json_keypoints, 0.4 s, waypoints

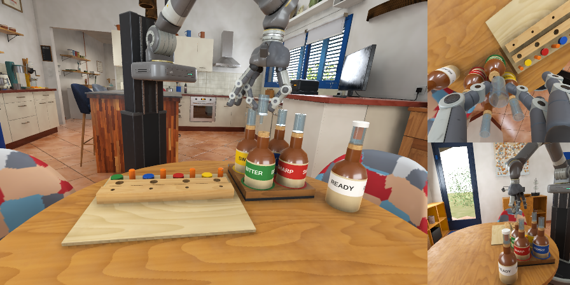R 667 -99 304, -4 -1 -100, -98 -17 4, 28, tips 0 -27 175, 30 97 176, 0 24 178, -30 95 176. Camera 936 -707 348, -58 77 -26, 79 61 5
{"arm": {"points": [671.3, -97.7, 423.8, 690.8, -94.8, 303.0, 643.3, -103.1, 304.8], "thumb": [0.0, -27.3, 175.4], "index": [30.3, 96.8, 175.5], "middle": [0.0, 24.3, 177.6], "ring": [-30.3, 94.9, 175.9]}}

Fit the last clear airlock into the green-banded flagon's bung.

{"arm": {"points": [679.1, -84.6, 425.4, 691.3, -82.5, 304.8, 658.1, -88.3, 306.1], "thumb": [0.0, -15.6, 171.6], "index": [30.3, 94.8, 176.5], "middle": [0.0, 6.4, 171.7], "ring": [-30.3, 94.8, 176.0]}}
